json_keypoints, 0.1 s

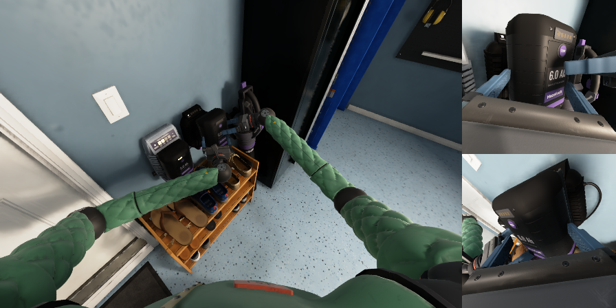R 856 -41 467, 10 94 -33, 94 -20 -28, 110. L 805 17 442, 99 10 3, 10 -99 -5, 110. Camera 146 -8 1085, 65 -5 -76, -8 -100 0
{"right": {"points": [844.6, -153.6, 506.2, 795.4, -28.1, 485.1, 917.6, -53.6, 448.9]}, "left": {"points": [685.2, 4.8, 438.6, 811.0, -48.0, 438.8, 798.1, 81.2, 444.7]}}

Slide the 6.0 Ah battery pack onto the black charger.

{"right": {"points": [846.1, -133.0, 507.5, 787.9, -10.4, 493.7, 913.0, -23.5, 461.0]}, "left": {"points": [697.9, 10.9, 443.4, 819.6, -50.7, 446.6, 815.3, 78.7, 458.4]}}
